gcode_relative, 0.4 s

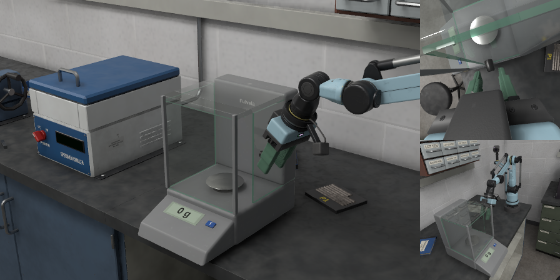R 328 325 188, 35 31 -88, 62 -78 -3, 36. Camera -849 522 724, 93 -5 -38, -7 -100 -2

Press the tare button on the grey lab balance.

G91 G1 X-35.4 Y22.6 Z-18.0 A-1.1 B6.0 C-15.4 S35.8
